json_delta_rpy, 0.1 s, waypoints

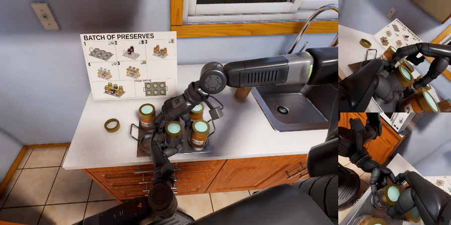R 352 -151 110, 0 -1 -100, 21 98 -1, 77, tips 15 1 125, 23 93 126, 7 93 126, -10 41 62, -22 40 56. L 348 -147 69, 54 -81 -21, -83 -56 0, 59, tips 15 -10 125, 24 -84 126, 6 -84 125, -10 -43 56, -22 -41 51. Base. Head -20 50. Camera 63 -29 566, 61 -22 -76, -34 -94 0

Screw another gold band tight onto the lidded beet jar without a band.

{"right": {"position": {"x": -0.8, "y": -0.3, "z": 0.4}, "rotation": {"roll": 0.0, "pitch": 0.0, "yaw": 23.7}, "grip": 0.78, "thumb": {"thumb_x": 0.0, "thumb_y": 0.6, "thumb_z": 0.0}, "index": {"index_x": 0.0, "index_y": -0.5, "index_z": 0.0}, "middle": {"middle_x": -0.1, "middle_y": -1.4, "middle_z": -0.1}, "ring": {"ring_x": 0.0, "ring_y": 0.4, "ring_z": 1.5}, "little": {"little_x": 0.1, "little_y": 0.1, "little_z": 1.4}}, "left": {"position": {"x": 0.5, "y": -0.5, "z": -0.6}, "rotation": {"roll": 0.2, "pitch": 0.2, "yaw": 0.1}, "grip": 0.46, "thumb": {"thumb_x": 2.8, "thumb_y": -36.1, "thumb_z": -8.0}, "index": {"index_x": -2.1, "index_y": 19.3, "index_z": -2.3}, "middle": {"middle_x": -0.8, "middle_y": 17.9, "middle_z": -4.0}, "ring": {"ring_x": -0.1, "ring_y": -0.3, "ring_z": -0.2}, "little": {"little_x": 0.4, "little_y": 0.0, "little_z": 0.0}}, "base": {"forward": -0.3, "left": -0.2, "turn_left": 0.0}, "head": {"pan": 0.3, "tilt": 0.0}}
